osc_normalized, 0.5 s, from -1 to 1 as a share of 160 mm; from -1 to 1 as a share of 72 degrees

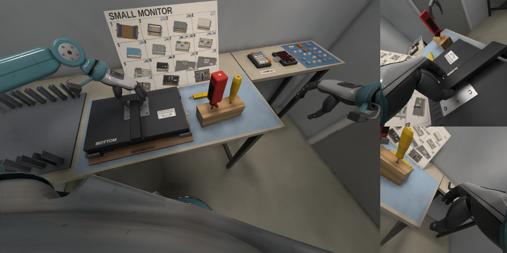R 561 -287 126, 16 8 -98, 89 42 18, 66, tips 15 6 125, 21 87 125, 4 87 126. L 440 322 85, -7 -5 -100, -50 86 -1, 30, tips 16 -22 124, 22 -67 125, 5 -68 124. Base. Head 16 58. Camera 158 18 477, 51 14 -85, 27 -96 0

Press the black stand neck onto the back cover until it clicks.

[0.000, 0.000, 0.000, 0.000, 0.000, 0.000, -0.39, 0.000, 0.000, 0.000, 0.000, 0.000, 0.000, 0.000, 0.000, 0.000, 0.000, -0.001, 0.090, 0.000, 0.000, 0.000, 0.68, 0.000, 0.000, 0.000, 0.000, 0.000, 0.000, 0.000, 0.000, 0.000, 0.000, 0.000, 0.000, 0.000, 0.000]
